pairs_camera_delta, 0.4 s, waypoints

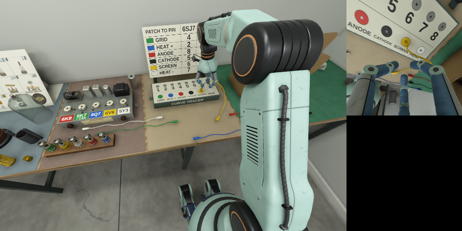R 180 -170 700, 18 62 76, 97 -24 -3, 30, tips 0 -23 146, 20 12 146, -20 11 146. Base. Head -10 56. Camera 621, 0 -56 -83

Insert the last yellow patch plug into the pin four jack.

position x=+23 y=+58 z=-14 rotation rx=-18.5 ry=-25.6 rz=-18.1 grip=+1 thumb thumb_x=+0 thumb_y=+0 thumb_z=+0 index index_x=+0 index_y=+0 index_z=+0 middle middle_x=+0 middle_y=+0 middle_z=+0 | base forward=+0 left=+0 turn_left=+0.0
